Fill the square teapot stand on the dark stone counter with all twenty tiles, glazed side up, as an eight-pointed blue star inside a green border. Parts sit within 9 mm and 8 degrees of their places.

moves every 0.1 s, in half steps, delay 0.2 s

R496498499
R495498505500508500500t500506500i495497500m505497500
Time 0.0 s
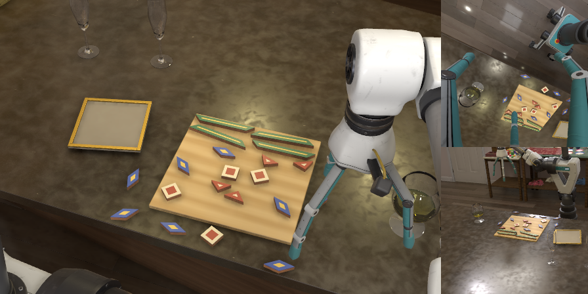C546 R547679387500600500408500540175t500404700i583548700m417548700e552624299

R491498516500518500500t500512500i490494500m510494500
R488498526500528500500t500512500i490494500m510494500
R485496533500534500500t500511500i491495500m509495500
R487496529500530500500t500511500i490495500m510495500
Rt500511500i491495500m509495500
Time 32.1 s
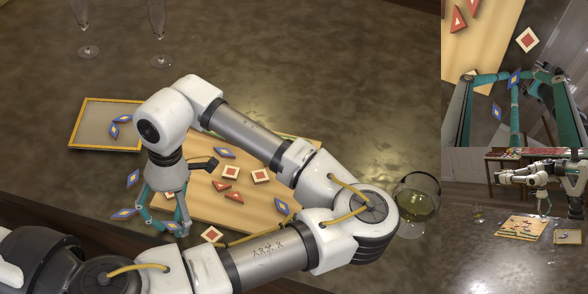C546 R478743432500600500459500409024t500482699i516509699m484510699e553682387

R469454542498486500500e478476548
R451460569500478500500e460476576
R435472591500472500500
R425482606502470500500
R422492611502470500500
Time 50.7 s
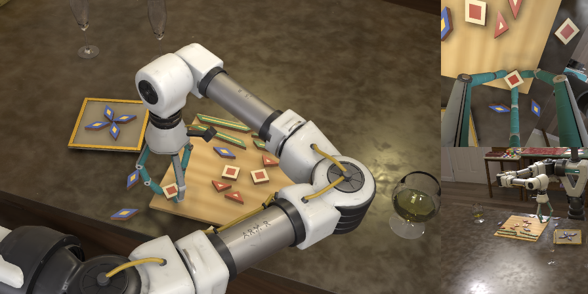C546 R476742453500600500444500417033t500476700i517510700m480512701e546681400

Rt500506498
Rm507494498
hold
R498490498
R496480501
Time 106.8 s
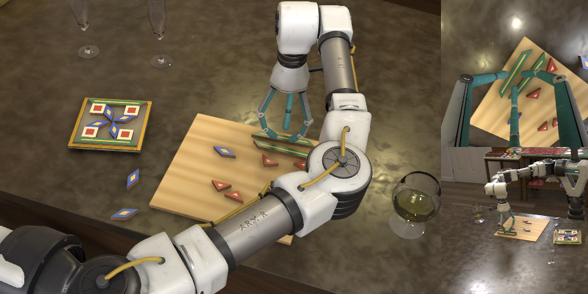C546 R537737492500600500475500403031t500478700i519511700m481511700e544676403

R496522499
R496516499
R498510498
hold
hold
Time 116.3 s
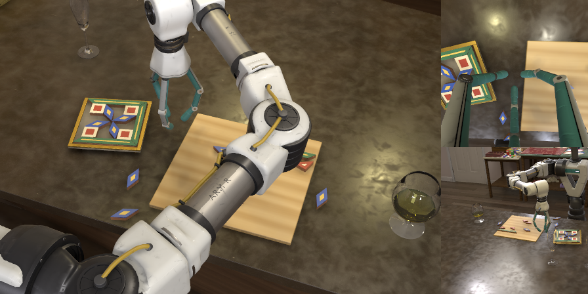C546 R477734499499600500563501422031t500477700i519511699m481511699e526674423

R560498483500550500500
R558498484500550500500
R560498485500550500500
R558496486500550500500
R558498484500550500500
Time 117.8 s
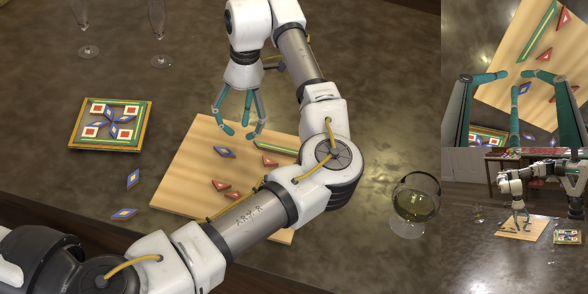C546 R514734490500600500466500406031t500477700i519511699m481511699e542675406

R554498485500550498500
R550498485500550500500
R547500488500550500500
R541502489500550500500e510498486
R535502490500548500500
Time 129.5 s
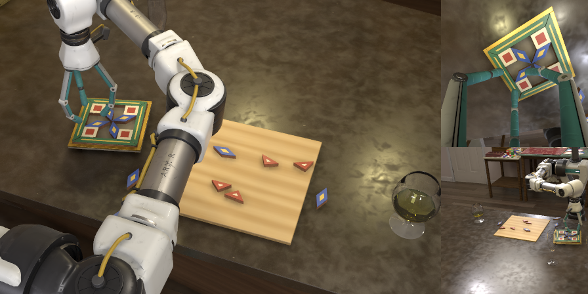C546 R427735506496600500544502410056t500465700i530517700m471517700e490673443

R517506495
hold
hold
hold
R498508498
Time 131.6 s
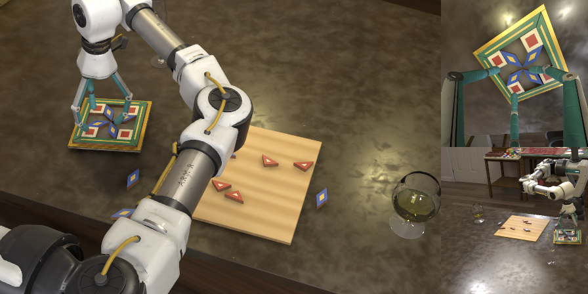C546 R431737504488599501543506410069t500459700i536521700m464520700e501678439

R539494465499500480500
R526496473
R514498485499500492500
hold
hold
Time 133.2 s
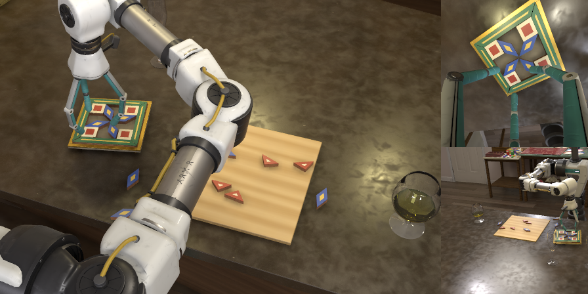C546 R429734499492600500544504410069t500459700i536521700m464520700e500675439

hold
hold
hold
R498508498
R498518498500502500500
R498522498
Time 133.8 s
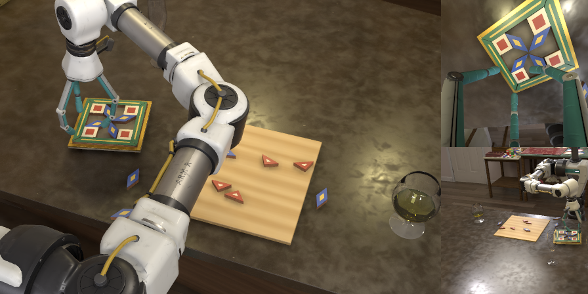C546 R425736499488599501544506410069t500459700i536521700m464520700e499677440

R500518500
R502510500
R504504499
R504500497
R504498497
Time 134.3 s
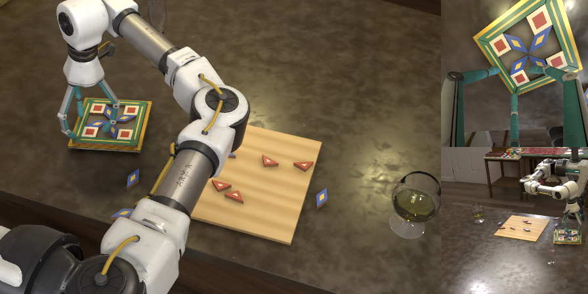C546 R425739499488599501543506410069t500459700i536521700m464520700e500679440

hold
hold
R498496500
R496492499
R496482499
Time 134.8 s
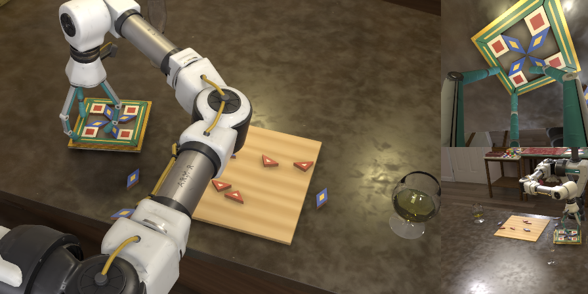C546 R426739499488599501543506410069t500459700i535521700m464520700e500679439

R500472498
R524472498501500494500
R550478497500498486500
R572488496499498480500
R576494495499500480500
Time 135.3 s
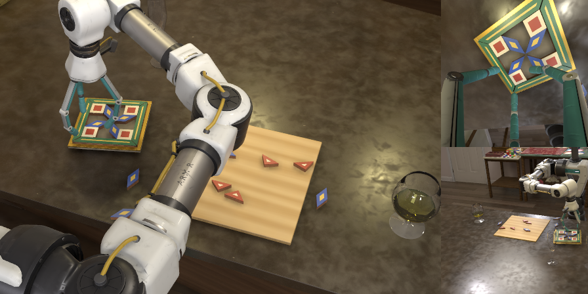C546 R428736499489599501543505410069t500459700i536521700m464520700e500677439

R556496496
R530498497499500492500
hold
hold
hold
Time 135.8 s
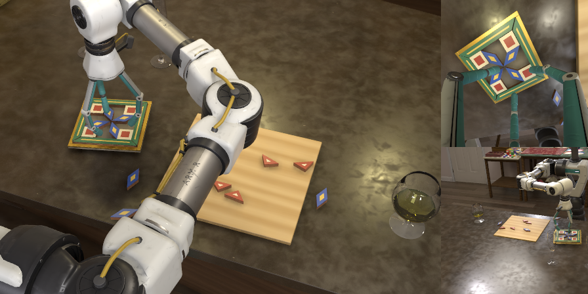C546 R440735498499600500544500410069t500459700i536521700m464520700e505674437

R500496488t500503500i497498500m503499500
R504494475t500509500i492495500m508496500
R508492450502504500500t500513500i489494500m511494500
R512494427t500513500i489494500m511494500
R518496404500506500500t500505499i494496499m506497499
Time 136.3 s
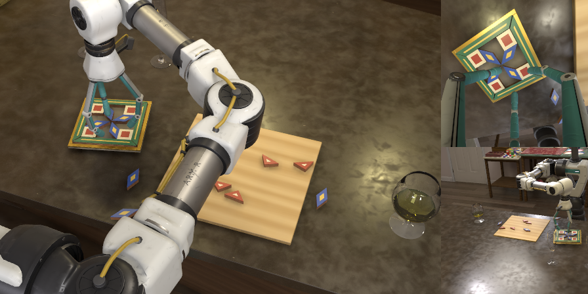C546 R441735496500600500544500410057t500465700i530518700m470518700e506673437

R523496384498506500500t500514496i482489495m517490495
R525498374498506500500t500503499i497498499m502498499
R526498368498506500500t500509498i491495497m509495497
R525498366498506500500t500494502i508505502m493504503
R526498368498506498500
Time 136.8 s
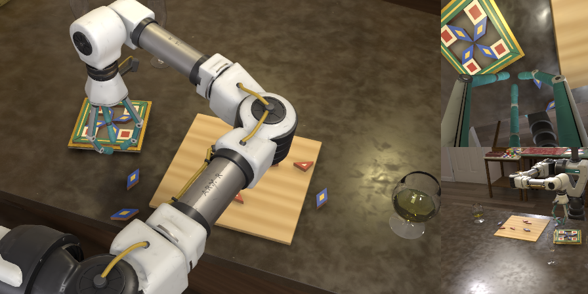C546 R445734475500600501540501408024t500480698i515509698m484509697e519674429

R524502372498506498500
R522506380498506498500i502501501
R519514399498506500500
R515520420498506500500
R509524448
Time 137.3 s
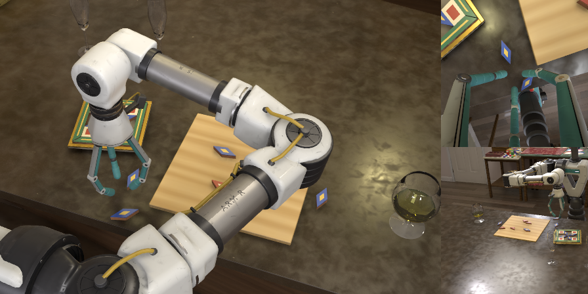C546 R451735447500600501536501407036t500476699i521512699m479512700e533676417

R503522469
R500514486
hold
hold
hold
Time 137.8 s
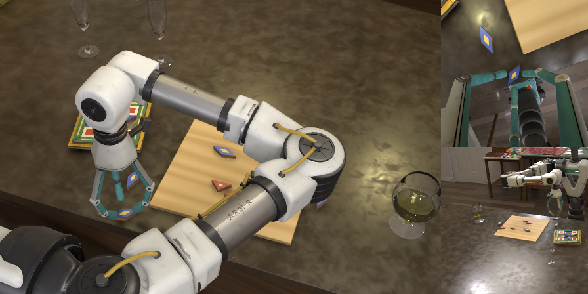C546 R453739440500600500534500406036t500476699i521512699m479512700e536679414

R496508499500500498500
R496518499
R496524499500502498500
R498524500
R498518500
R498512500
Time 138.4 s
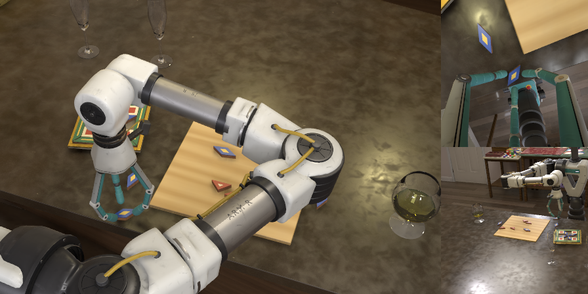C546 R452741440500600500534500406036t500476699i521512699m479512700e536680414

hold
hold
hold
R498498498t500502500i498499500m503498500
Rt500505500i496498500m505497500
Ri496498500
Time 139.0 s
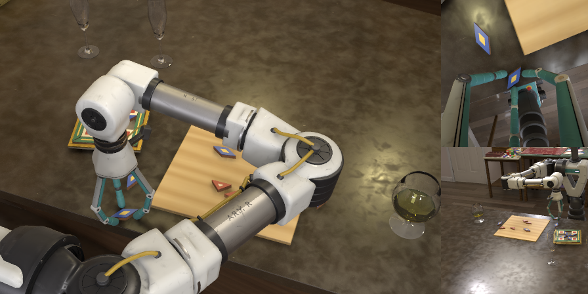C546 R453744440500600500533500406035t500476699i521512699m480512700e536682414

Rt500504500i496498500m505497500
Rt500505500i496497500m505497500
Rt500499500i496497500m501500500
Rt500503499i496498499m504497498
Ri496497498m505497498
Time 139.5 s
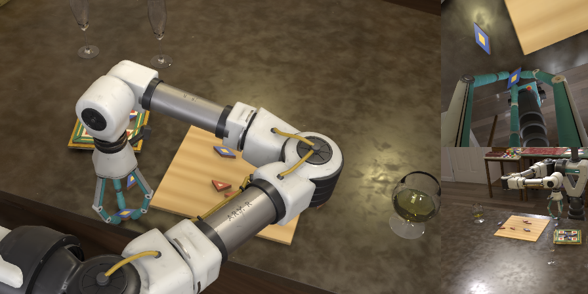C546 R453744440500600500533500406024t500481700i516510700m485509700e536682414

Rt500506498m505497498
Rt500505499
R498496498m504497499
R498490498i496497499m503496499
R496480501
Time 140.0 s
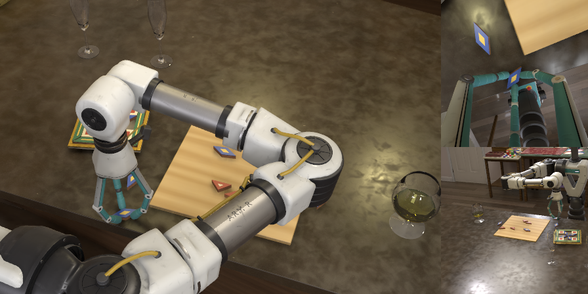C546 R453744440500600500533500406023t500481699i516510699m486509699e536682414

R495464505500502500500
R491454516500506500500
R483450544500516500500
R474454572500526500500
R465464600500534500500
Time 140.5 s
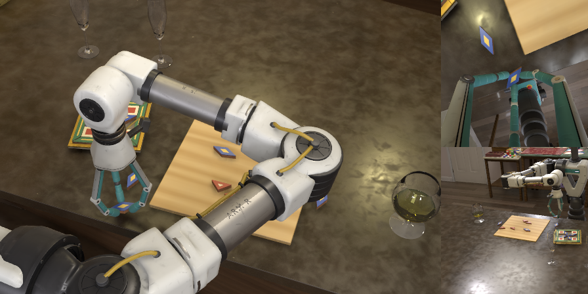C546 R452739442500600500531500405023t500481700i515510699m485508700e535679415

R459478617500538500500i497496499
R457488625500540500500
R456494630502540500500
R456496630502538500500
R455498628502538500500
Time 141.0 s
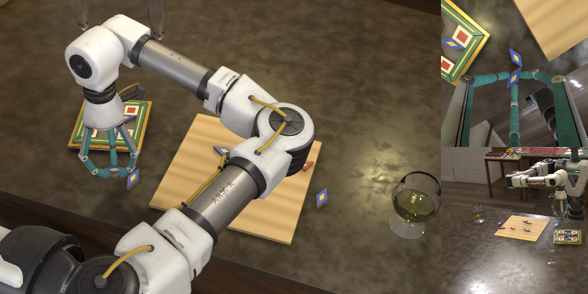C546 R445733463500600499507499400023t500481700i516509700m485508700e525675424

R457500627502538500500
R457500627504540499500
R458500621504538499500
R459502613504538499500
R466508597502538500500
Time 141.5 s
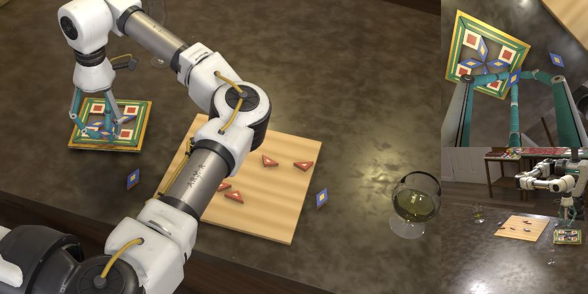C546 R437734490500600499480499402023t500481700i516509700m485508700e508673435

R473512580502538500500
R481516554502530500500
R487516533504520499500
R493512516
hold
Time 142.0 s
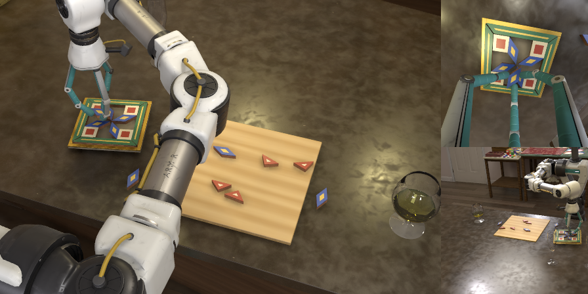C546 R431736507500600499456499410023t500481700i516509700m485508700e491673442

hold
hold
R498500498500494500500
R496502499500490500500
R496506499500490500500
R496506499
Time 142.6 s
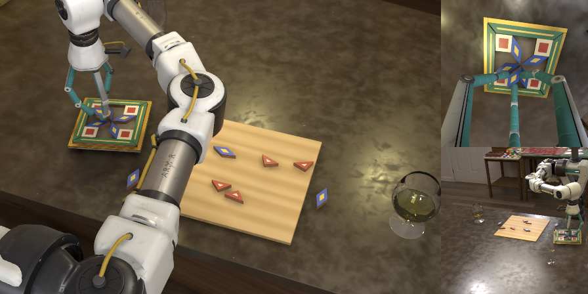C546 R431737509500600500455500411023t500481700i516509700m485508700e490674443

R498506498
R498506498
hold
R498502498
hold
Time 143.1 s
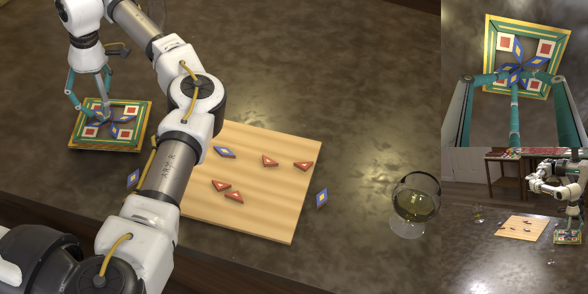C546 R430739509500600500458500409023t500481700i516509700m485508700e490675443

hold
Rt500502499i499498499m501499499
Rt500499500i500500501m500500501
Ri501501500m499500500
Rt500499500i502501500m499501500
R498500498t500498500m498501500
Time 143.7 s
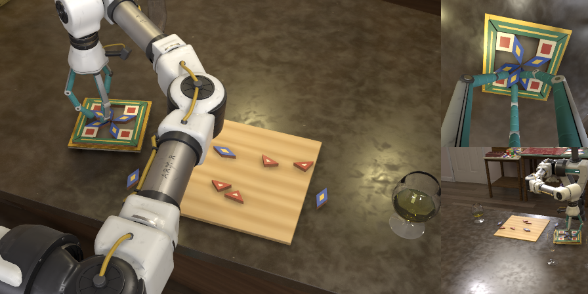C546 R430739509500600500458500409024t500480700i516510700m485509700e490675443

Rt500497500i503501500m497501500
Rt500499500i502501500m497502500
hold
R498494498
R498488498i502501500
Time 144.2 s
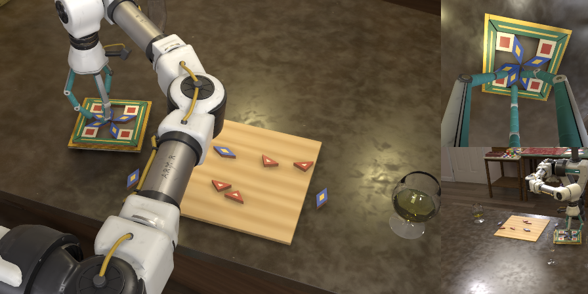C546 R430739509500600500458500409031t500477700i518511699m482510700e490675443

R503480491i501501500
R508472478500502500500
R521472458500508500500i499500500
R535476433500516500500
R547484411500522500500
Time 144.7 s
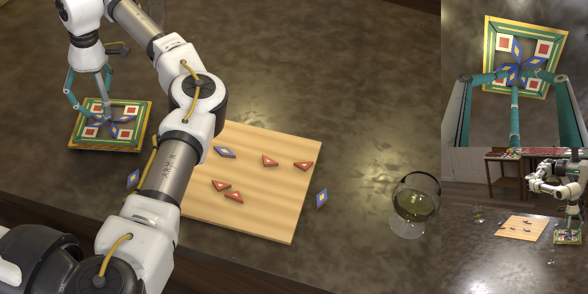C546 R431737508500600500458500409032t500478700i520512700m481511700e491674442

R556490393500526500500
R561494384498528500500
R563498382498528500500
R561500384498528500500
R558504388498528500500
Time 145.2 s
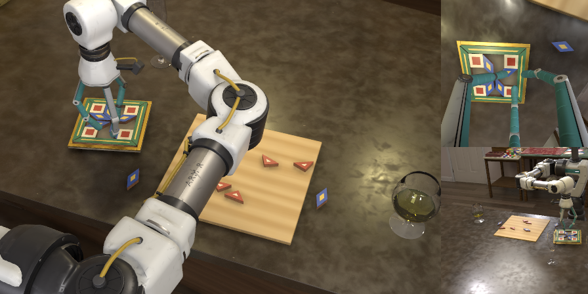C546 R440734491500600501445501416032t500478700i519512699m481511700e510673435

R550510402498528500500
R541518418496528501500
R529524442498524498500
R516524463498518498500
R507520481
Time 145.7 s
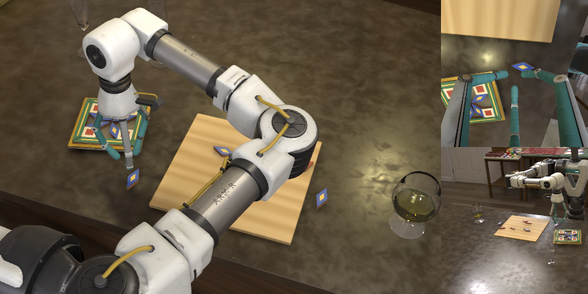C546 R453736468499600501428500430032t500478700i519512699m481511700e529677421

hold
R500504498498502500500
hold
hold
hold
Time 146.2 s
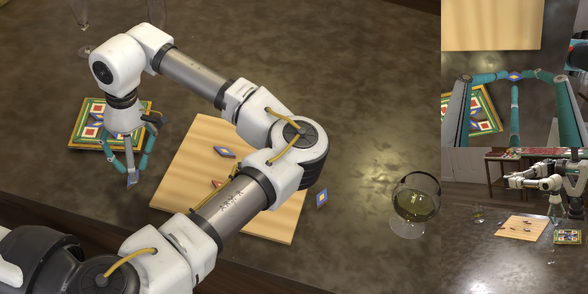C546 R455739464500600500424500435032t500478700i519512699m481511700e531678419

R496506499t500498500i502500500m498501500e502498498
R496516501
R496522501
R498522500
R498516500
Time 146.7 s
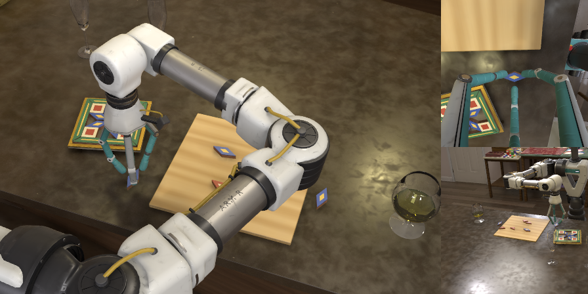C546 R455740464500600500424500435035t500476700i520512700m480512700e531678419

R498510498
hold
R498502498
hold
hold
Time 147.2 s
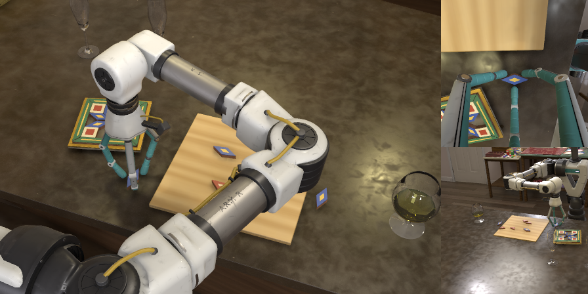C546 R455744464500600500424500435035t500476700i521512700m479512700e531679419

hold
Rt500503500i497499500m503498500
Rt500505500i495498500m505497500
Rt500505500m505497500
Rt500505500i496497500m505497500
Rt500506500i496497500m501499500
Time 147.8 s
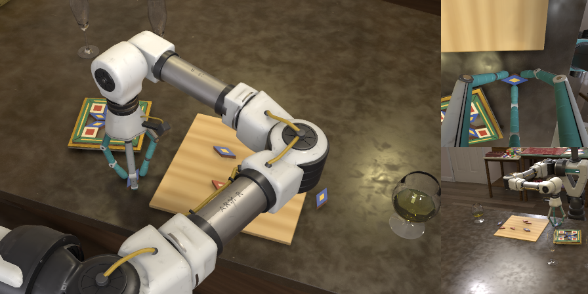C546 R455744465500600500424500435028t500480700i517510700m483510700e531680419

Rt500503499i497498499m505497498
Rt500503498i495498498m506496497
Rm507496497
R498496498m505497498
R498488498i496499499
R496478501
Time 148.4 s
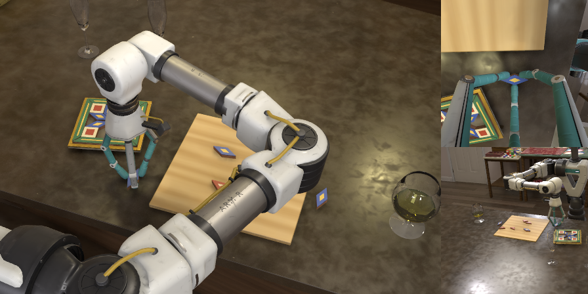C546 R455744465500600500424500435024t500482699i516509699m484509699e531680419

R493464505
R487454517502502498500
R473450541502506498500
R457452568500508500500
R441466593500510500500
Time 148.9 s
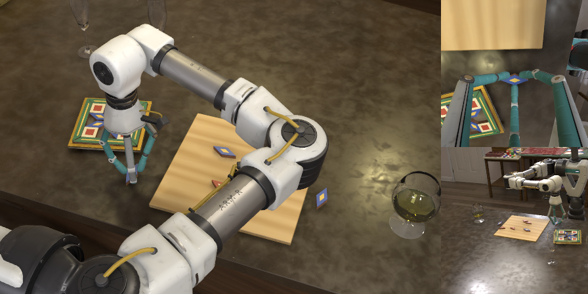C546 R454740465500600500424500435024t500482699i516509699m484509700e530677420

R434480609500512500500
R432492611502512500500t500502500i495500499
R435500607502512500500
R443506591502512500500
R452512573502512500500
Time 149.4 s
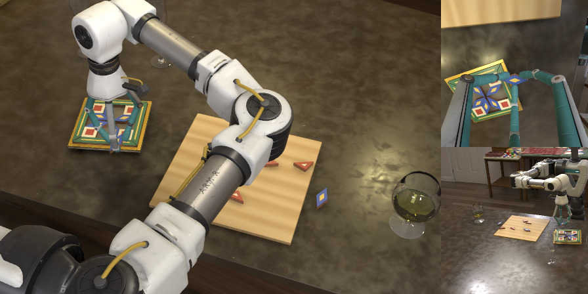C546 R444734483500600499419500441024t500482699i516509699m484509700e514673432

R466516551502510500500
R479516532
R490512514
hold
hold
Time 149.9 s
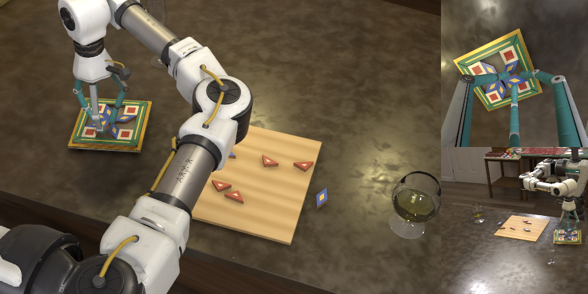C546 R435736498500600499415500447024t500482699i515510699m483509700e500673439

R498498498
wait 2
R498500500500498500500
R498502500500496500500
R498506500
R498506498
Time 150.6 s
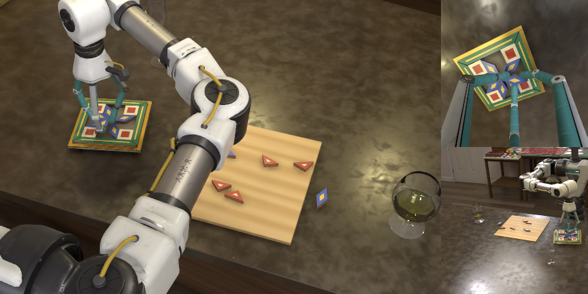C546 R435737499500600500415500447024t500482699i515510699m483509700e500674439

R498506498
R498506498
hold
R498502498
hold
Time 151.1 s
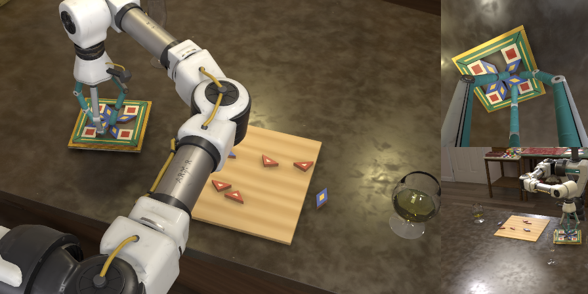C546 R435739499500600500416500446024t500482699i515510699m483509700e500675439

hold
R498500498
R498500498500498500500
hold
hold
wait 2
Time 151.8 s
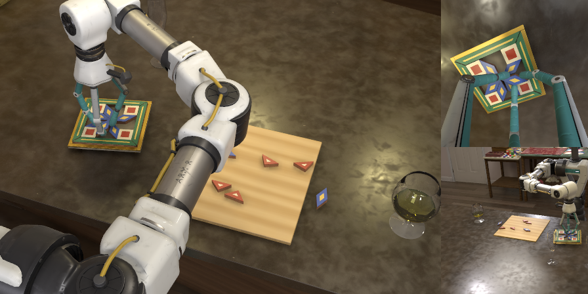C546 R435739499500600500416500445024t500482699i515510699m483509700e500675439

hold
Rt500501499i498499499m503499499
Rt500501500i500500501m500500501
Rt500499500i501501500m499500500
Rt500498500i501501500m498501500
Rt500497500i502501499
Rt500497500i502502500m498501500
Rm497502500
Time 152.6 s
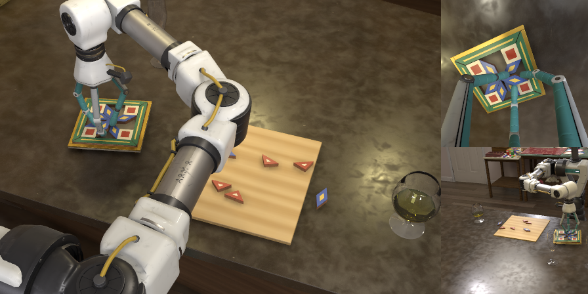C546 R435739499500600500416500445027t500481699i517510700m482510700e500675439

Ri501501500
R498496498
R498488498m498501500
R506480497m499500500
R521470492500498500500m501499500
